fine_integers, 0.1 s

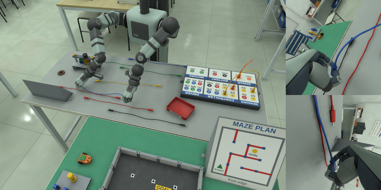R 625 -207 26, 5 -69 -73, 100 8 0, 1, tips 15 30 89, 15 49 91, 5 37 56, -9 34 51. L 602 204 65, 0 0 -100, -100 6 0, 2, tips 14 -28 90, 15 -48 91, 6 -38 53, -9 -36 47. Base. Camera 1185 716 925, -56 -39 -73, -52 85 -5
62457,-20678,2641,17007,18342,-6781,58,1505,2957,8918,1525,4889,9100,530,3663,5555,-852,3391,5074,60176,20379,6545,21565,-22809,-38,231,1439,-2790,8974,1537,-4810,9114,552,-3752,5281,-865,-3602,4655,0,0,0

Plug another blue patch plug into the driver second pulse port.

62126,-19013,6278,18108,18866,-6386,0,1588,3566,8704,1695,4091,8790,530,3663,5355,-852,3491,4874,60345,21217,8460,21513,-22168,185,0,1466,-3408,8680,1645,-4141,8782,554,-3755,5274,-866,-3605,4647,3,6,0
